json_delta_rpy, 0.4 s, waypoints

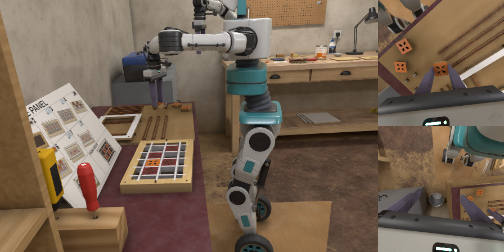R 310 -208 281, 0 0 -100, 0 100 0, 128. L 459 181 80, 1 -1 -100, 24 97 -1, 43. Base. Camera -19 1447 450, 23 -91 -35, -97 -23 -5

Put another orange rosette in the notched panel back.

{"right": {"position": {"x": -0.2, "y": 0.4, "z": 0.2}, "rotation": {"roll": -0.1, "pitch": 0.0, "yaw": 0.0}}, "left": {"position": {"x": -48.0, "y": 140.5, "z": 35.1}, "rotation": {"roll": -3.1, "pitch": -1.8, "yaw": 8.3}, "grip": 0.26}}
